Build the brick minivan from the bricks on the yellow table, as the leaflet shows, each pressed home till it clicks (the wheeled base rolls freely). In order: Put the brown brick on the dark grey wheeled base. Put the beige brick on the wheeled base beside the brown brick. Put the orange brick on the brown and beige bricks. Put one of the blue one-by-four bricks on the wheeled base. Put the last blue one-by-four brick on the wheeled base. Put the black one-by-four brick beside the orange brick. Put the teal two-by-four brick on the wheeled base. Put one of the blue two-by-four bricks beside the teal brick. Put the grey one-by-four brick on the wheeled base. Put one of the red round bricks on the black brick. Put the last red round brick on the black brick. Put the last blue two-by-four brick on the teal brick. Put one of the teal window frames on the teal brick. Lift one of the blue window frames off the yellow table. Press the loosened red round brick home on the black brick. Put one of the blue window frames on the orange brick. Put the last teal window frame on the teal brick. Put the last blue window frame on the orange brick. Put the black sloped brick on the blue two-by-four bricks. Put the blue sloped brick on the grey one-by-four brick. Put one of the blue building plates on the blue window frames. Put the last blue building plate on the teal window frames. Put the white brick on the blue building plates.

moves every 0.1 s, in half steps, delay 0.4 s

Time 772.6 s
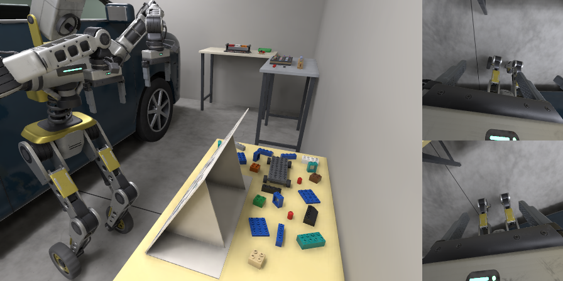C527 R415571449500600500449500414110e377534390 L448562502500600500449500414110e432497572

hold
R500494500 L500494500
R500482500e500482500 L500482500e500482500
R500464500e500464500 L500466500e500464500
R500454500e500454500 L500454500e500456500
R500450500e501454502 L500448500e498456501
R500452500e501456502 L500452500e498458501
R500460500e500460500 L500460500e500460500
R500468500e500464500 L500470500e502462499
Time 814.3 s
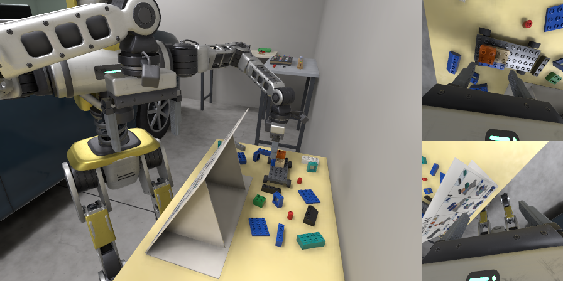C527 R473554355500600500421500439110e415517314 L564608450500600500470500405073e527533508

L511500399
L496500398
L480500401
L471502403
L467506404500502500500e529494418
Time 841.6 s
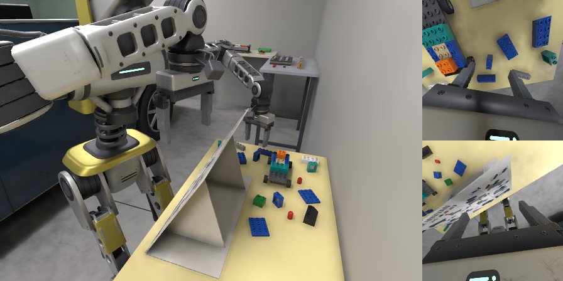C527 R491554366500600500438500422110e445517313 L548612467500600500432500574073e512533525

L464526494500558500500
L472520495500544500500
L481514498500530500500
L491508500500516500500
hold
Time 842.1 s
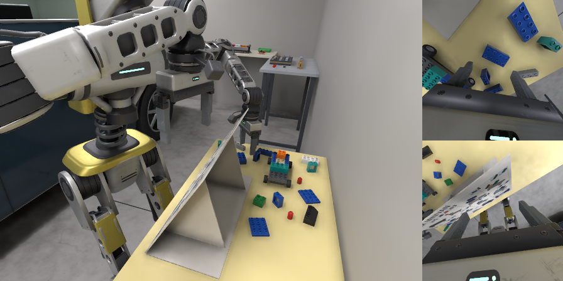C527 R491554366500600500438500422110e445517313 L538619466500600500479500598084e512532525

hold
L498522501500500500500
L498540501500502500500
L500540500
L499528498
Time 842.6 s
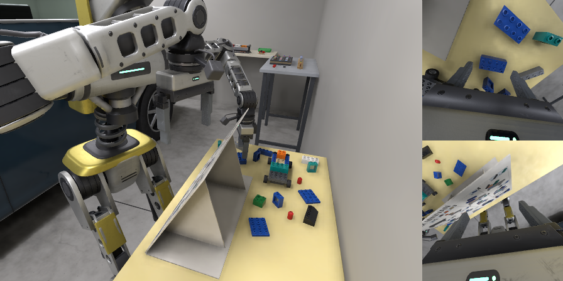C527 R491554366500600500438500422110e445517313 L536621466500600500494500600084e513532525

L500514500
hold
hold
L500500500500500500466
hold
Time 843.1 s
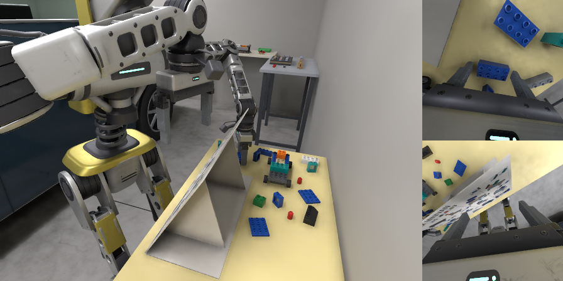C527 R491554366500600500438500422110e445517313 L535629466500600500495500600084e517532522

hold
hold
hold
hold
L500488500
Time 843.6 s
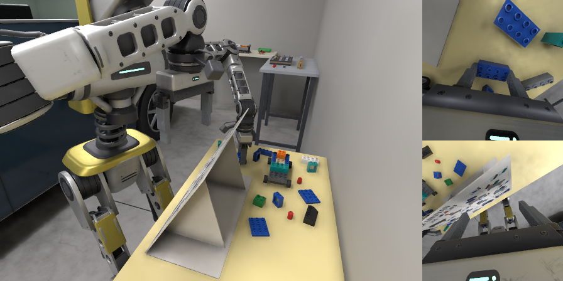C527 R491554366500600500438500422110e445517313 L535629466500600500495500600062e517532522

L502470499500496500500
L507440490500472500500e473500517
L518418476500446500500e479506512
L539426451500432500500
L559452427501426502500
L571476410501426502500
L574492407500426500500
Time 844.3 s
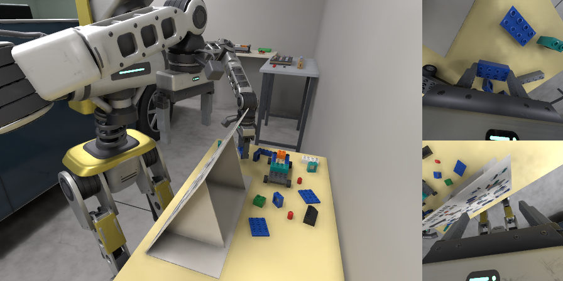C527 R491554366500600500438500422110e445517313 L537617463501600500474500597062e513533525

L573504410499428498500
L567512415499432498500
L551516433497446499500e545500429
L535518456499462498500e528498450
L520510480499480498500
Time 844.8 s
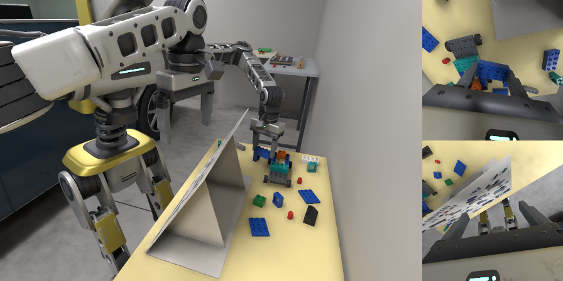C527 R491554366500600500438500422110e445517313 L556611440500600501418500557062e534532505

L505504496
hold
hold
hold
L500512500
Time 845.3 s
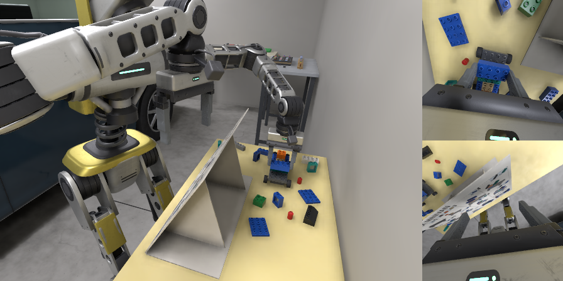C527 R491554366500600500438500422110e445517313 L564614430500600500405500530062e541533493

L499522503500502500500
L499526503
L501522502500502500500
L501516502
L500512500
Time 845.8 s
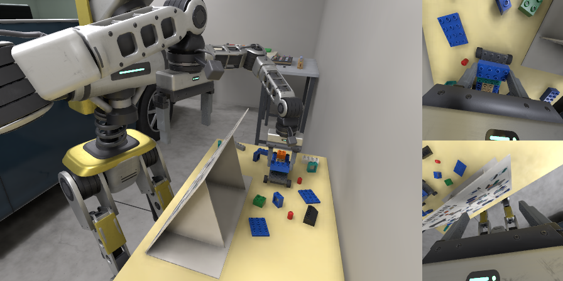C527 R491554366500600500438500422110e445517313 L564617430500600500405500530062e542533493

L500520500
L500530500
L502532504
hold
L502514505
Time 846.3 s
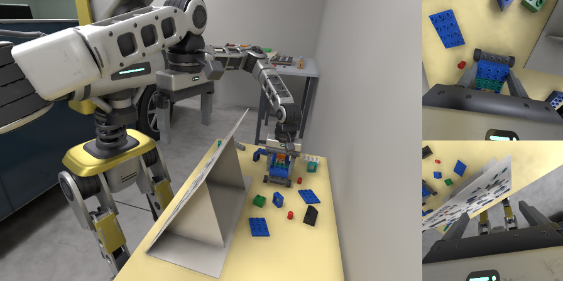C527 R490553366501600500438501422110e445517313 L564621430501600499405501531062e542535491

L501504506
L502502504
hold
L500502500
hold
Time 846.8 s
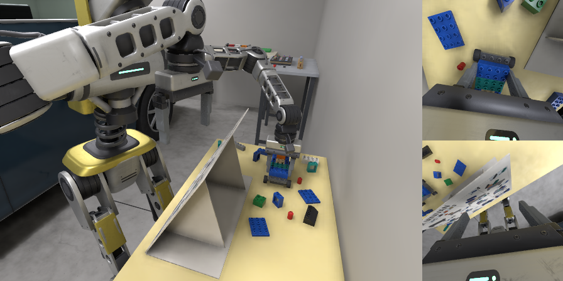C527 R491554366500600500438500422110e445517313 L564621430500600500405500531062e542535491

hold
hold
L501502502500500500511
hold
hold
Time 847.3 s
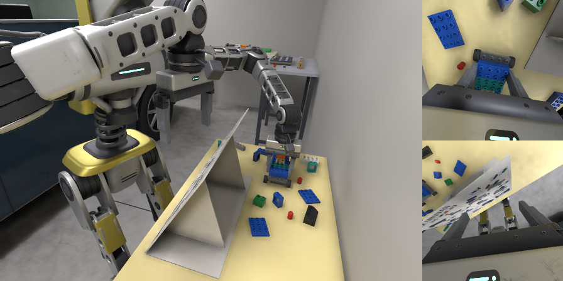C527 R491554366500600500438500422110e445517313 L564621430500600500405501531062e542535491

hold
L499496498
L499480498
L495462504500502500500
L474462525501508502500
L451472547501516502511
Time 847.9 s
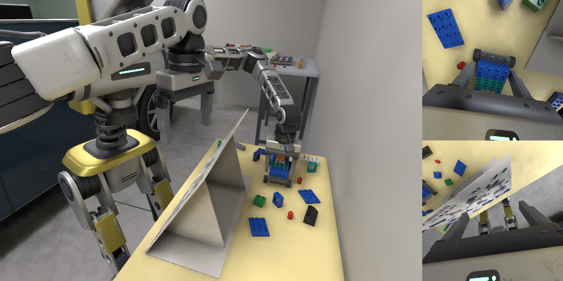C527 R491554366500600500438500422110e445517313 L564622430500600500405501531073e542535492

L440484565500520500500
L438494577500522500500
L445500587500522500500
L454502591500520500500
L462504594501520502500
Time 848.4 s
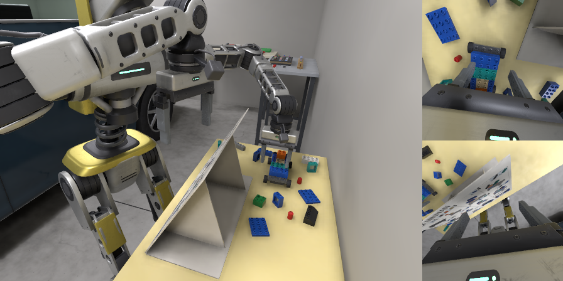C527 R491554366500600500438500422110e445517313 L557614437500600500408500539084e535533504

L469506596501522502500e409498561
L472512597500522500500e407498556
L472520597500520500500e407492547
L473526594502520499500e416490534
L474526587502520499500e429488523
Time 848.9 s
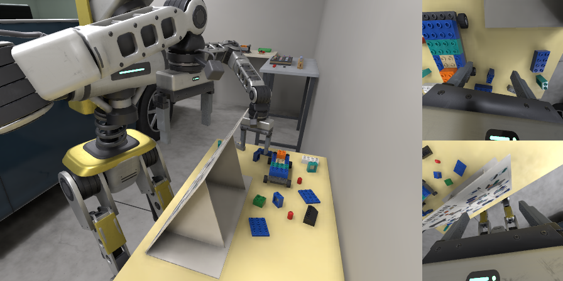C527 R491554366500600500438500422110e445517313 L544614462500600500418500557084e513532525

L481522568501516502500e449490514
L487516548501510502500
L494508525500506500500
hold
hold
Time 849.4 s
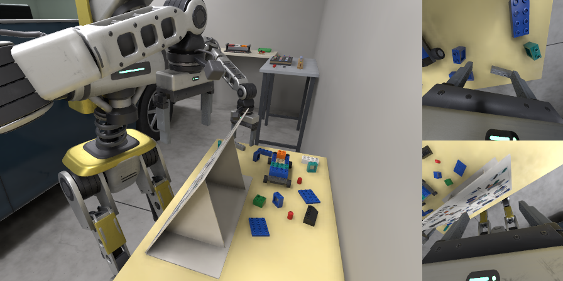C527 R491554366500600500438500422110e445517312 L536619487500600500430500571084e492530533

hold
hold
L498522501
L498542501
L500540500
L500526500
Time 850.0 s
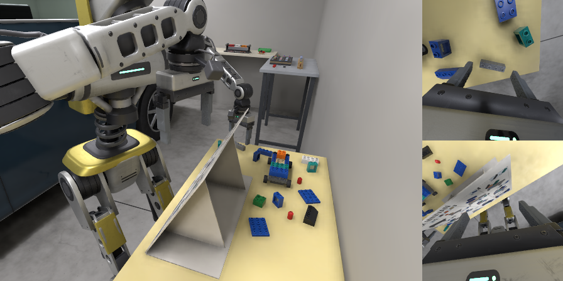C527 R491554366500600500438500422110e445517313 L535621491500600500433500574084e489529534

L500514500
hold
hold
L500498500502500499466
hold
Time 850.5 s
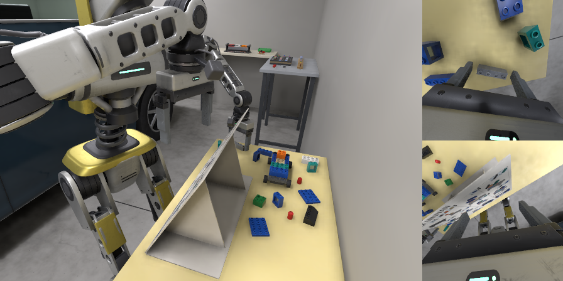C527 R491554366500600500438500422110e445517313 L535629491500600500433500574084e495530532

L500500500500500500500
hold
hold
hold
L500488500
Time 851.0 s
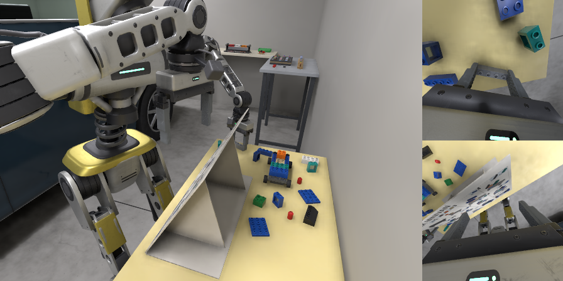C527 R491554366500600500438500422110e445517313 L535629491500600500433500574062e495530532

L501470497e478500505
L503444492500492500500e468498506
Re500498500 L507424481500486500500e472498506
L517430455500482500500e510506498
L529450428500480500500
L536472411500482500500
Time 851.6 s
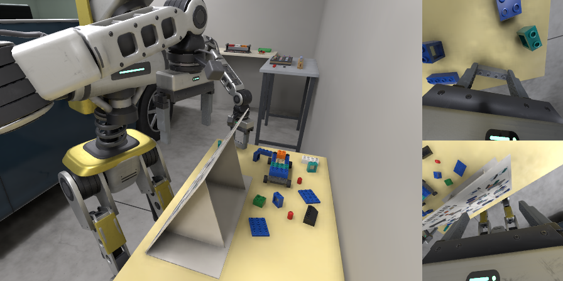C527 R491554366500600500438500422110e445517313 L535624491500600500432500574062e491530534

L537488404499482503500
L539498403498480501500
L539500403500480500500
L539500403500482500500
L537500404499482498500
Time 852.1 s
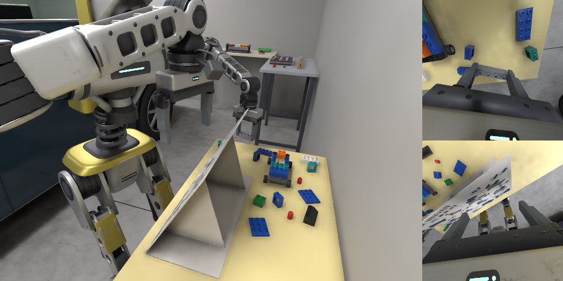C527 R491554366500600500438500422110e445517312 L542610474500600500421500561062e506531528

L537500404499480498500
L537502404500480500500
L536508406498482501500
L534514412497484499500e551498415
L528516430499486498500e536500429
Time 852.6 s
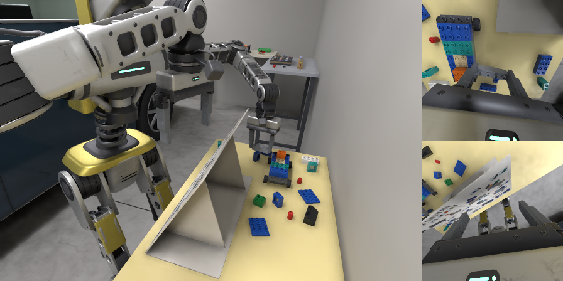C527 R491554366500600500438500422110e445517312 L552610447500600501411500545062e531532509

L519512454499490498500
L508510479
hold
L502498499500500500500
hold
